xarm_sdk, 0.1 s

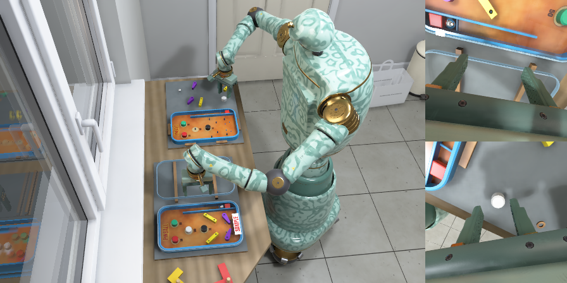R 332 -338 58, 0 1 -100, 61 -80 -1, 42. L 579 217 90, -1 0 -100, 99 -14 -1, 84. Base. Camera 735 1130 1425, -15 -65 -75, -97 23 0
right.set_servo_cartesian([332.1, -337.9, 58.3, -179.7, -0.4, 37.3])
right.set_gripper_position(328)
left.set_servo_cartesian([579.1, 217.4, 90.0, -179.5, 0.0, 82.1])
left.set_gripper_position(649)
base.move(0.0, 0.0, 0.0)

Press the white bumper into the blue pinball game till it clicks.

right.set_servo_cartesian([331.3, -338.5, 58.2, -179.7, -0.3, 37.1])
left.set_servo_cartesian([579.0, 217.2, 90.1, -179.5, 0.0, 82.1])
base.move(0.1, 0.1, 0.0)
